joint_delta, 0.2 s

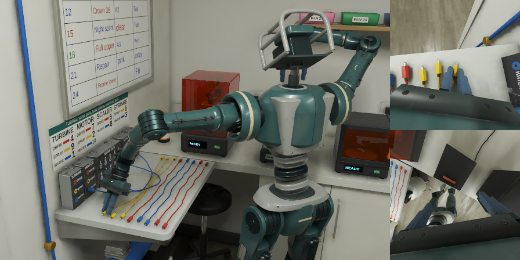R joints -12 133 44 109 139 -96 44, 334 -250 428, 0 0 -100, 0 -100 0, 110. L joints 47 97 -88 95 63 -67 131, 211 666 16, -24 45 -86, 88 48 0, 12. Torso joints 500. Base. Camera -1064 913 773, 85 -41 -33, -42 -91 2

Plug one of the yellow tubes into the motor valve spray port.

R501499500501500500500500 L506529516531498489475488 B500500500
